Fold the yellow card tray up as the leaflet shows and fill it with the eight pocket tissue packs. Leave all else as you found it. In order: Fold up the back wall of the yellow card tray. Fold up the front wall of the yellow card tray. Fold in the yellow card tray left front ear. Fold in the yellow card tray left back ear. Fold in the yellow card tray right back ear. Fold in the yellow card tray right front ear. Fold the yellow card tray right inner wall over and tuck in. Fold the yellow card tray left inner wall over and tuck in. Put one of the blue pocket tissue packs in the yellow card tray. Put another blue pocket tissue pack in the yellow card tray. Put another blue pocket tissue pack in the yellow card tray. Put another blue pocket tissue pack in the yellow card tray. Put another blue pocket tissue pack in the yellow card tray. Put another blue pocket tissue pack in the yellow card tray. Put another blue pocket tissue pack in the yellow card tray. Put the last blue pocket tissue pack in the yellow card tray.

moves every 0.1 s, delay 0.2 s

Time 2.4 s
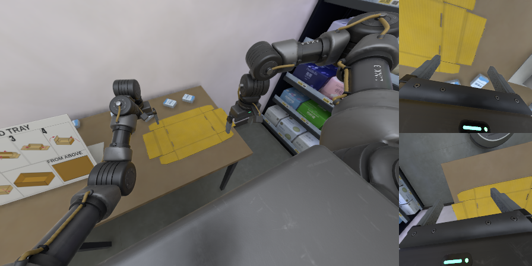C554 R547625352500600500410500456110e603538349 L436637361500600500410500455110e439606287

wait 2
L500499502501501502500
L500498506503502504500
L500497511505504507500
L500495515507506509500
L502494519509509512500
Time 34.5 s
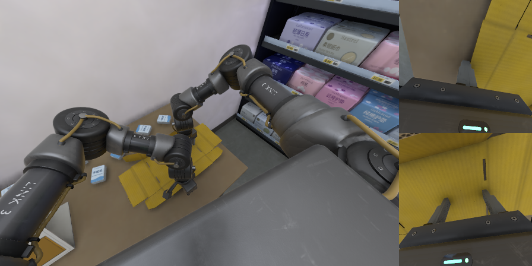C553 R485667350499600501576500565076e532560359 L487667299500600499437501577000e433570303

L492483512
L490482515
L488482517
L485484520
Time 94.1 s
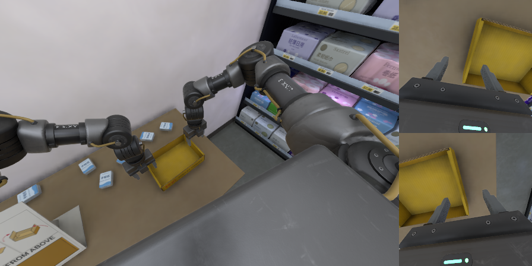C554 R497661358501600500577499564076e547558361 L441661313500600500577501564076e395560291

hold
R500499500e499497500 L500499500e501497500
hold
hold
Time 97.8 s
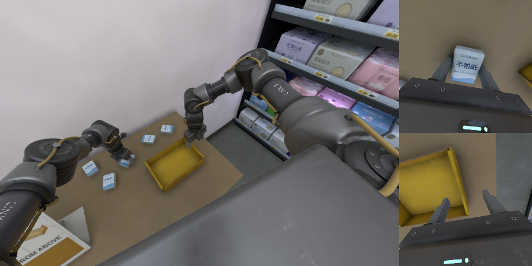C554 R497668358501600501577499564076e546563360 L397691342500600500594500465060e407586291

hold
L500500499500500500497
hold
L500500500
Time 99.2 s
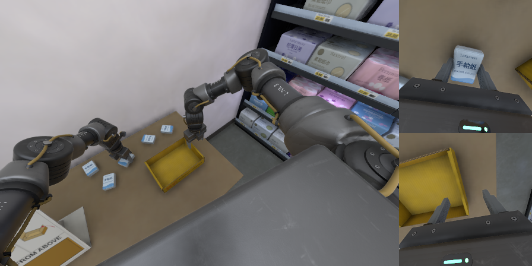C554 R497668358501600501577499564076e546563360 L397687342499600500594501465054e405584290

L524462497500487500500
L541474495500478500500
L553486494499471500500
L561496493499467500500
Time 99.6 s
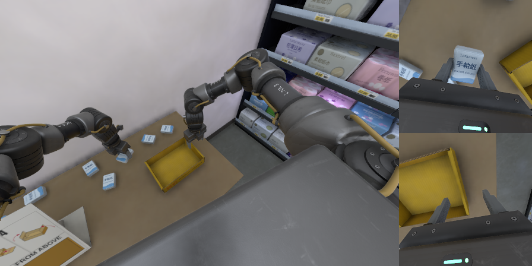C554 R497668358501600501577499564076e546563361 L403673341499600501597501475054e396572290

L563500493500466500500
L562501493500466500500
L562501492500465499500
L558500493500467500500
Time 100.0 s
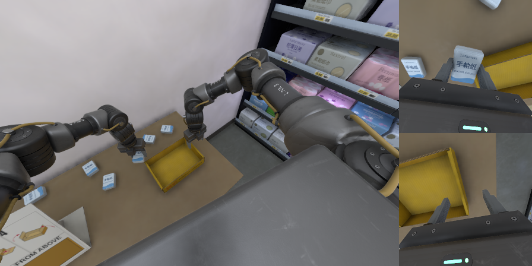C554 R497668358501600501577499564076e546563360 L425671339499600500599501517054e399573291

L553500493500470500500
L541500495500477500500
L529500496500484500500e517502505
L515500498500492500500
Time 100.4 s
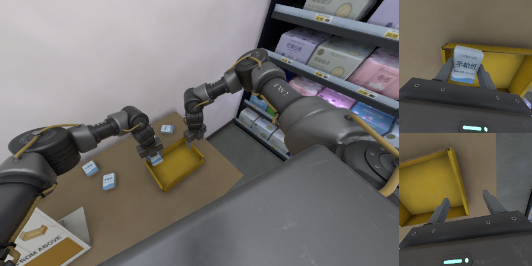C554 R497668358501600501577499564076e546563360 L446671337499600500584501555054e409578294

hold
hold
hold
hold
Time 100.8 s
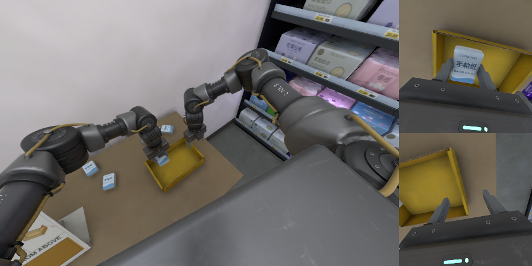C554 R497668358501600501577499564076e546563360 L451671336499600500577501563054e414579296

L500508500
L500517499
L500530499500499500500
L499536500
L499535500
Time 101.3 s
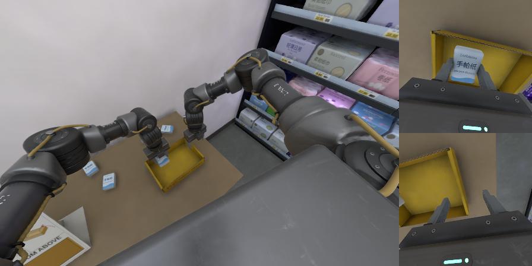C554 R497668358501600501577499564076e546563360 L451674336499600499578501563054e415581296

L500528500
L500521500
L500515499
L500508500
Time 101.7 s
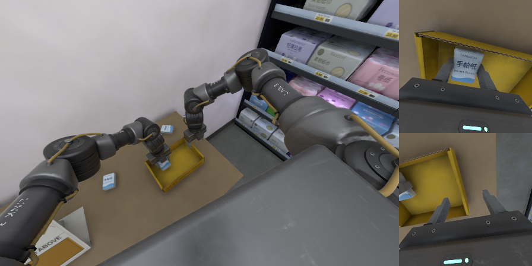C554 R497668358501600501577499564076e546563360 L451687336499600499577501564054e420588294

hold
hold
hold
L500500500500500500522
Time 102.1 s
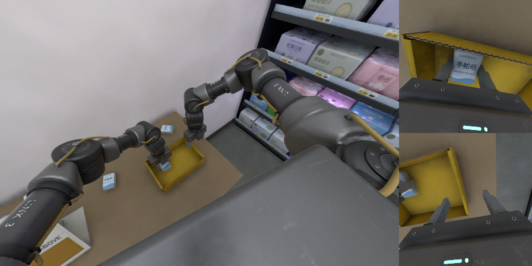C554 R497668358501600501577499564076e546563360 L451691336499600500577501564054e421591294

hold
hold
hold
hold
hold
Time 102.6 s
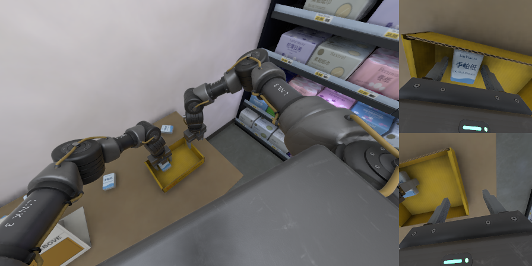C554 R497668358501600501577499564076e546563360 L451691336499600500577501564076e422591293

L500495499
L500487499
L499473500
L499459500
L493453498500501500500
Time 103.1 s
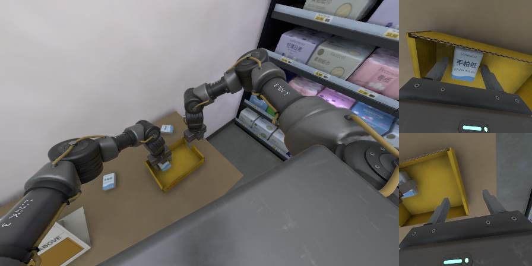C554 R497668358501600501577499564076e546563360 L451689336499600500577501564076e420590294

L483457494500503500500e469470500
L467467488500505500500e460468495
L454475483500507500500e452470488
L443482479499508500500e447476480
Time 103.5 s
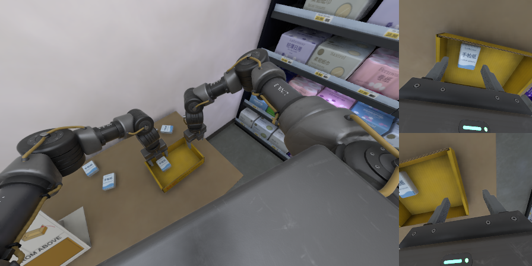C554 R497668358501600501577499564076e546563360 L447672334499600500578501562076e411580295

L439486477499509499500
L436491477499509500500
L435498476499510500500
L434508477500510500500
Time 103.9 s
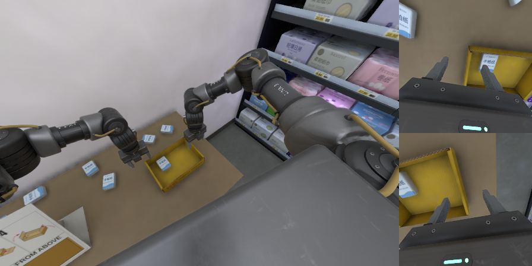C554 R497668358501600501577499564076e546563360 L427665327499600500585500553076e393571288

L434518476500510500500
L437524477500509500500
L442525479500508500500
L452521483500507500500
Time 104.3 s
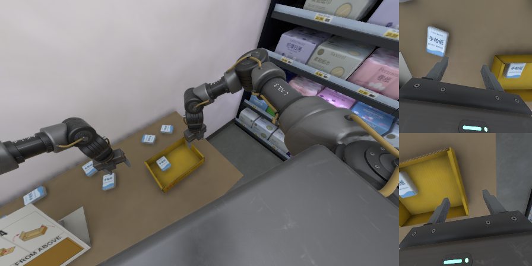C554 R497668358501600501577499564076e546563360 L402668318499600500591501542076e376569275

L465515487500505500500
L480509492500504500500
L491504497
L498501499
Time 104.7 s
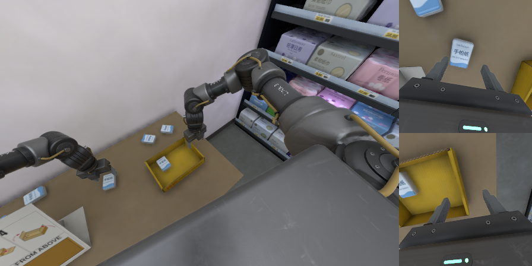C554 R497668358501600501577499564076e546563361 L387675312500600500594500535076e369572265

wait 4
L500499500
hold
hold
hold
L498507500500500500497
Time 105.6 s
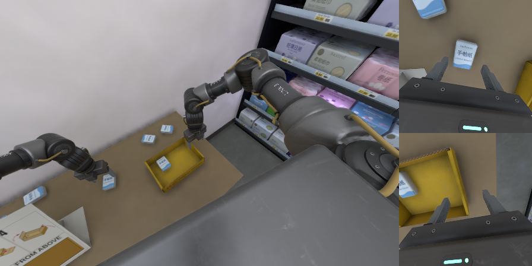C554 R497668358501600501577499564076e546563360 L384676311500600500594500533076e367572264

L496516499500500500496
L496528498
L498534499
L499532500500500501497
L499523500
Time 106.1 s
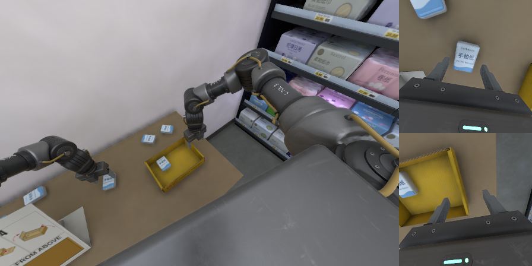C554 R497668358501600501577499564076e546563360 L383681311500600500594500533072e368575264

L500512500500500500497
hold
L501501500500500500497
L500500500
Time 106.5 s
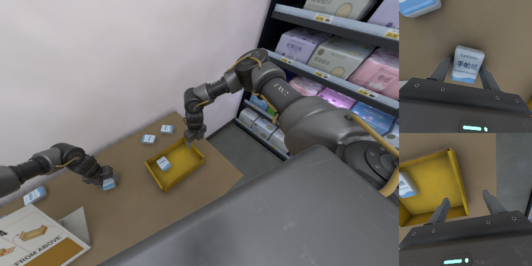C554 R497668358501600501577499564076e546563360 L383691311499600500594501533066e372582266

L500500500500500500497
hold
L500499500501500500497
hold
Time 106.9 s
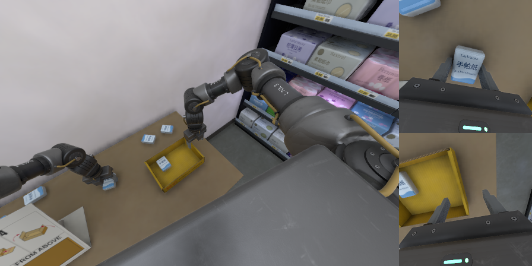C554 R497668358501600501577499564076e546563360 L383691311499600499594501533060e372582266

L500500500500500500497
hold
L500500500500500500497
hold
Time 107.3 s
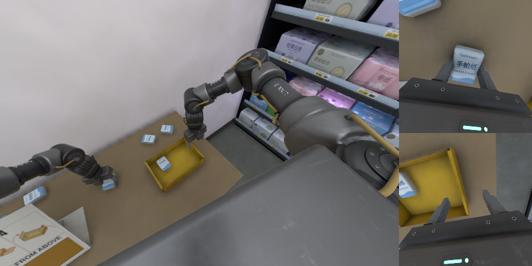C554 R497668358501600501577499564076e546563361 L383691311499600500594500533054e372582265

hold
hold
L500491500
L501480500
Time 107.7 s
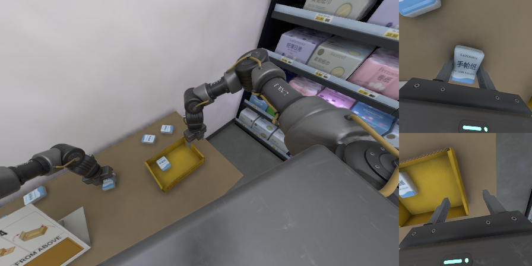C554 R497668358501600501577499564076e546563360 L383691311499600500594501533052e372582265

L502465500
L506457500500499500500
L520457501500497500500
L537466503499495500500
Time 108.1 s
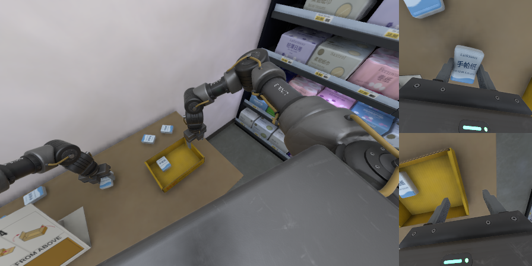C554 R497668358501600501577499564076e546563360 L383683311499600500594500533052e369578264

L555480505499494500500
L568491508499492500500
L574498508500491500500e532510532
L575501507500491500500e538510535
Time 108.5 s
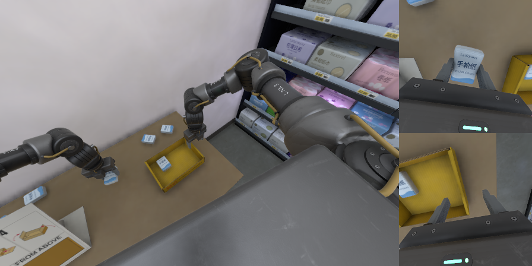C554 R497668358501600501577499564076e546563361 L398671313499600500592501539052e369572267

L575501506500491500500
L576501506500491500500
L575500507500491500500e552503536
L575500507500491499500e556502534
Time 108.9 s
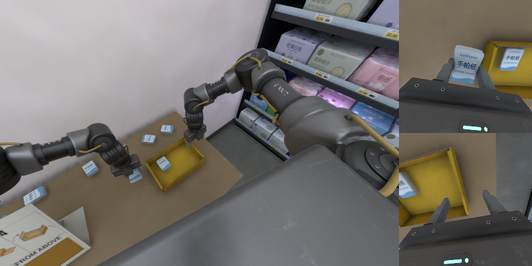C554 R497668358501600501577499564076e546563360 L426671315499600500587501550052e383575279

L570500507500491500500e556499530
L564500506500492500500e555498525
L549500504500494500500e545496519
L534499503500496499500
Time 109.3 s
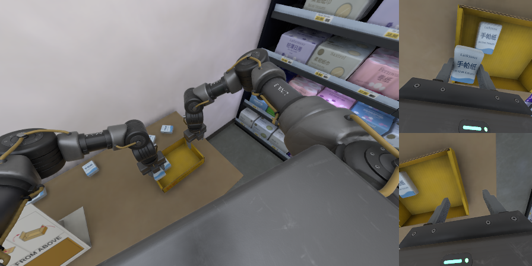C554 R497668358501600501577499564076e546563360 L453672318499600500580501560052e402577292

L517500502
L507500501
hold
hold
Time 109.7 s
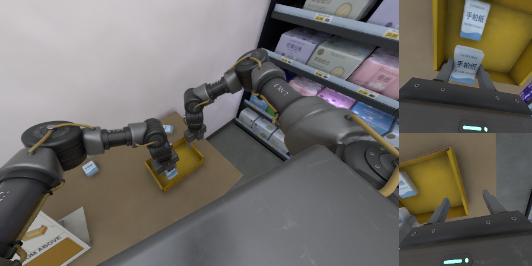C554 R497668358501600501577499564076e546563360 L465672319500600500577501563052e415576297

hold
L500508500
L499517500
L499530499
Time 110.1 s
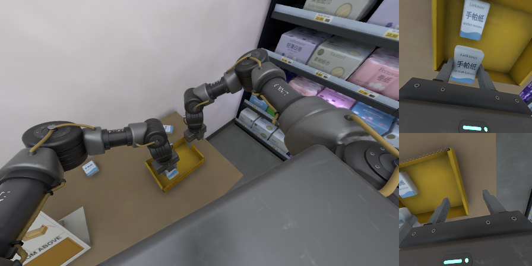C554 R497668358501600501577499564076e546563360 L465672319500600500577500563052e416576297

L499536499
L500535499
L500528500
L500520500
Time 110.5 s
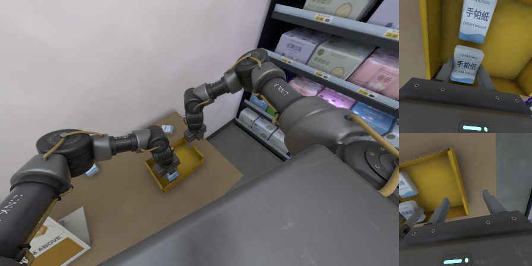C554 R497668358501600501577499564076e546563360 L465683319500600499577500563052e418583296

L500515500
hold
L500503500
hold
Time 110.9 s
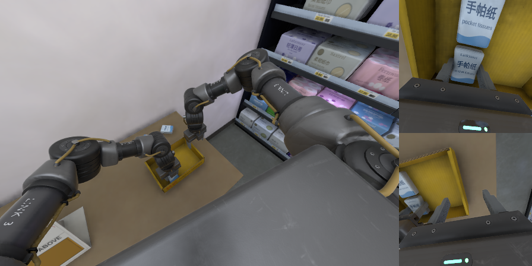C554 R497668358501600501577499564076e546563360 L465691319500600499577500563052e420589294

hold
hold
L500501500500500501524
hold
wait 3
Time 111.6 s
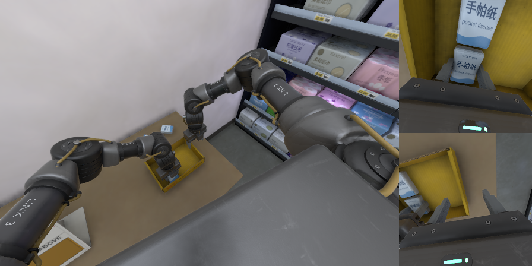C554 R497668358501600501577499564076e546563360 L465691319499600500577501563057e421589294

hold
L500498499
L500491499
L500481500
L500466500
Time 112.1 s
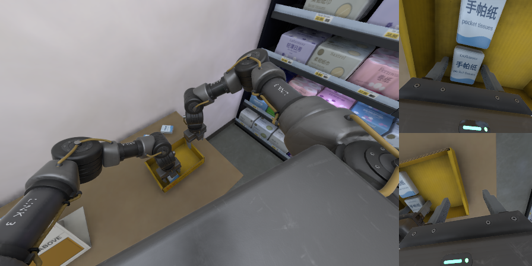C554 R497668358501600501577499564076e546563360 L465691319499600500577501563076e421589294

L498456501e486469507
L488456501501499500500e480468505
L474464503502498501500
L456475504503498503500
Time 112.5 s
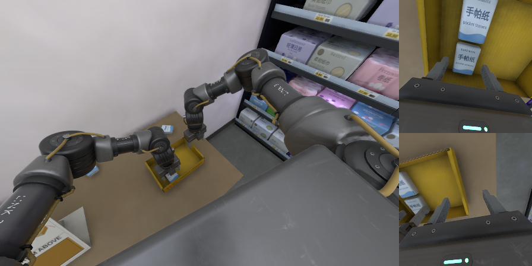C554 R497668358501600501577499564076e546563360 L465680319499600500577501563076e418582296

L440483506504498504500
L431487506504497504500
L429487507505497504500
L428487507505497505500
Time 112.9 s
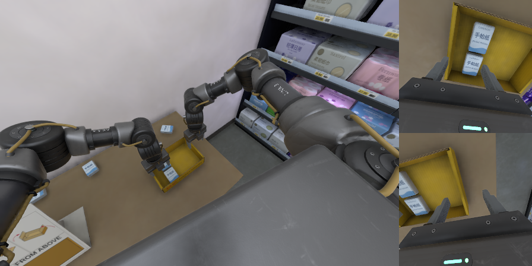C554 R497668358501600501577499564076e546563360 L451669321496600504576501565076e405573294

L428488507505497505500
L428492507505497505500e462486475
L428496507505497505500e465488474
L427503507505497505500e470494475
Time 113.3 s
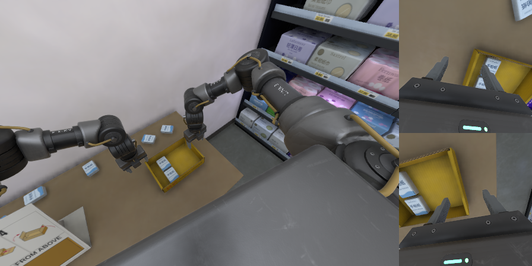C554 R497668358501600501577499564076e546563360 L427665323491599509574500568076e388567285

L427508507505497505500
L429513507505497505500
L429516507505497505500
L430518507505496505500
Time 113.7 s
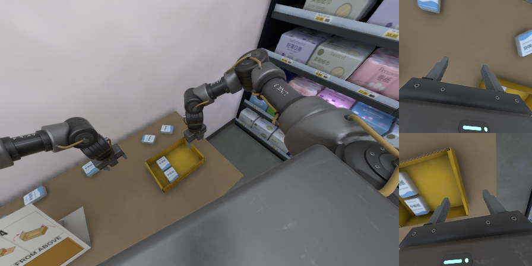C554 R497668358501600501577499564076e546563360 L397665326484597515570501571076e375564276

L431518507505497505500
L435517506505497505500
L440514506505497505500e496510492
L455511504504498504500
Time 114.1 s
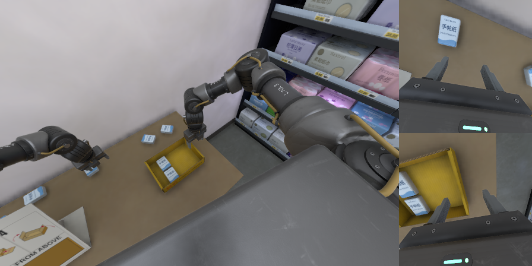C554 R497668358501600501577499564076e546563360 L371671328477595520567501574076e369568268

L469507503
L485504502
hold
hold
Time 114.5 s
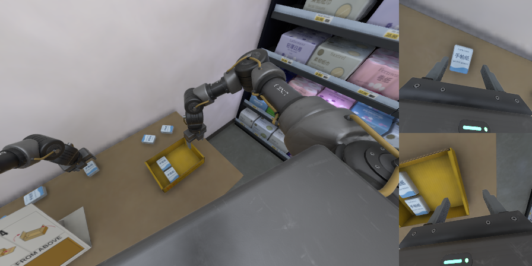C554 R497668358501600501577499564076e546563360 L353675330472593524565500576076e368572265

hold
hold
hold
L499507499500501500497
L498516498500503500496
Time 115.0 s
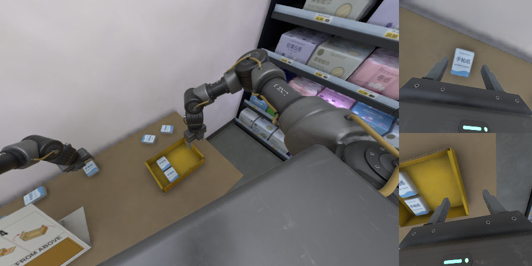C554 R497668358501600501577499564076e546563360 L350676330471593524565500576076e368572265

L497528497500503500500
L498533498501503501497
L499531498
L500522499500501500497
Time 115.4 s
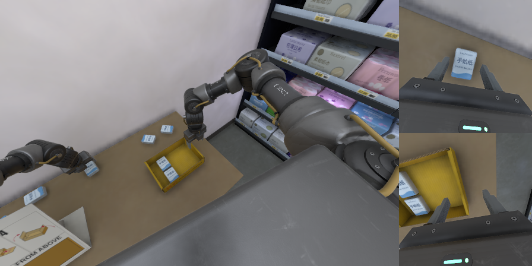C554 R497668358501600501577499564076e546563360 L349683330472593525568500574069e369576266

L500511500
L501504500500500500497
hold
L500500500500500500497
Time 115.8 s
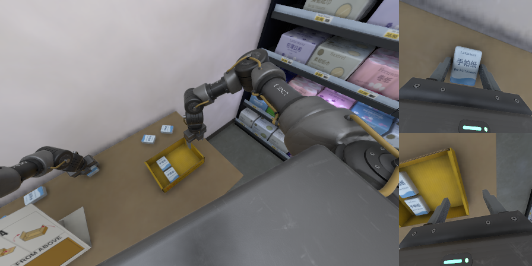C554 R497668358501600501577499564076e546563360 L349691329473593525569500573063e373583267

L499500500500500500500
L500500500500500500497
hold
L500499500500500500497
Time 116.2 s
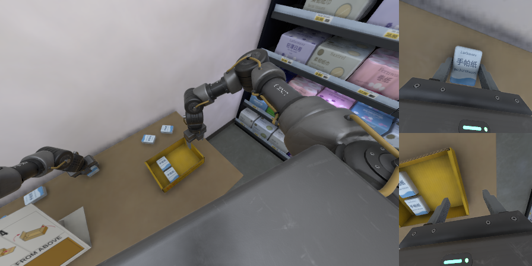C554 R497668358501600501577499564076e546563360 L349691329472593525569501573057e373583267

hold
hold
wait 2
L500499500
L500492500
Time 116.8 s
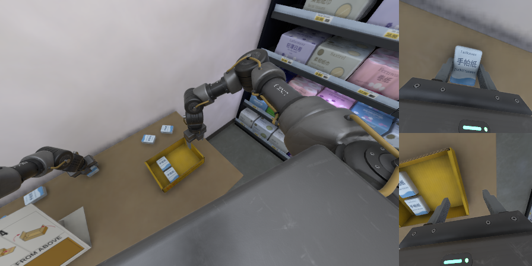C554 R497668358501600501577499564076e546563360 L349691329472593525569501573054e373583267

L500482500
L501469500
L505460500
L515458501
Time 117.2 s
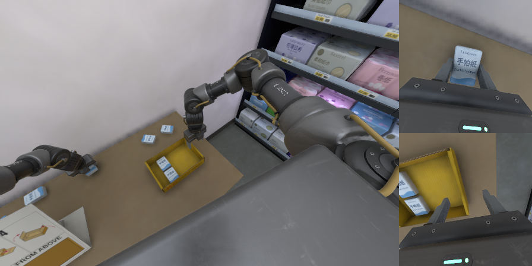C554 R497668358501600501577499564076e546563360 L349687329472593525568501573054e372581266

L530464502500501500500e493471501
L548477503
L561489504500502500500
L569498505499503500500
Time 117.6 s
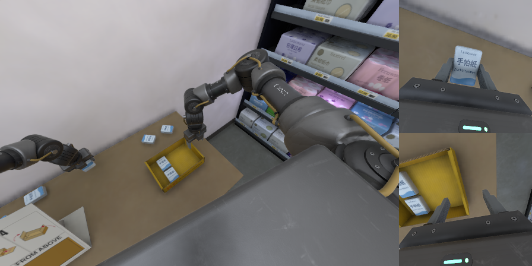C554 R497668358501600501577499564076e546564361 L356672330472592526569500572054e367570264

L570500505499503500500
L572500505500503500500e526504528
L571501504e530506529
L571500504500503500500e534506530
